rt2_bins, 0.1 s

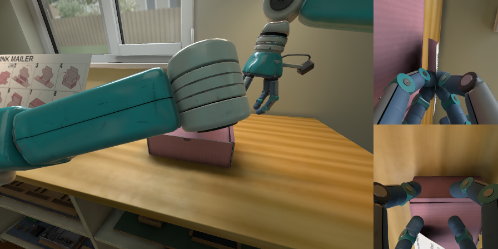R 524 -167 135, 2 12 -99, -51 86 9, 44, tips 0 -29 123, 28 0 123, 0 29 123, -28 0 123. L 507 -29 137, 93 -4 -36, 29 69 66, 0, tips 0 6 123, 6 0 123, 0 -7 123, -6 0 122. Base. Head 0 24. Camera 171 1 240, 91 0 -41, 0 -100 0

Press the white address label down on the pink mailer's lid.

0 132 141 127 118 130 128 166 128 128 128 128 128 128 128 128 128 128 128 128 125 129 123 131 138 128 254 128 128 128 128 127 128 128 128 128 128 128 128 128 128 128 128 128
